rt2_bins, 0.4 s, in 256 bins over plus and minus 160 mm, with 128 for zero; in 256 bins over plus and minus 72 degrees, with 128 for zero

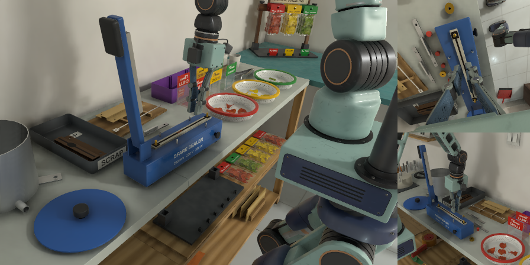R 403 23 915, 1 14 -99, -100 5 0, 12. Base. Camera -65 735 1307, 47 -74 -49, -82 -57 7

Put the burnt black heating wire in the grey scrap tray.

0 130 166 123 133 128 128 233 128 128 128
